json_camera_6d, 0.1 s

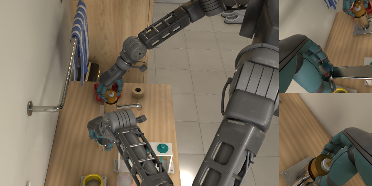R -114 10 1506, -5 72 69, -89 28 -36, 43, tips 14 18 124, 25 76 125, 7 77 125, -10 43 56. L -116 159 1210, -5 73 68, 62 56 -55, 36, tips 15 -20 124, 23 -71 125, 6 -70 125, -10 -43 56. Base. Camera 1155, 5 -73 -68
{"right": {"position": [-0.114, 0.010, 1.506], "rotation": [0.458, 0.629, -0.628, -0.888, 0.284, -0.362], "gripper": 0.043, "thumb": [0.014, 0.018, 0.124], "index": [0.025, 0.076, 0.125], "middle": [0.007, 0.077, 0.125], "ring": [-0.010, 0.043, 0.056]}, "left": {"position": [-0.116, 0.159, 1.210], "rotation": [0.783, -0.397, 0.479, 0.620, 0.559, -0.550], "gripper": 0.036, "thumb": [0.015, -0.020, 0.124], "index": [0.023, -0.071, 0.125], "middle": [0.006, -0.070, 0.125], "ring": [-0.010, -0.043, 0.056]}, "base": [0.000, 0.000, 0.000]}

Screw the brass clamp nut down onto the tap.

{"right": {"position": [-0.114, 0.011, 1.506], "rotation": [0.167, 0.684, -0.710, -0.985, 0.082, -0.153], "gripper": 0.028, "thumb": [0.016, 0.039, 0.119], "index": [0.023, 0.066, 0.123], "middle": [0.006, 0.065, 0.122], "ring": [-0.010, 0.043, 0.055]}, "left": {"position": [-0.117, 0.159, 1.210], "rotation": [0.783, -0.397, 0.479, 0.620, 0.559, -0.550], "gripper": 0.020, "thumb": [0.017, -0.054, 0.113], "index": [0.021, -0.052, 0.119], "middle": [0.007, -0.054, 0.120], "ring": [-0.010, -0.042, 0.056]}, "base": [0.000, 0.000, 0.000]}
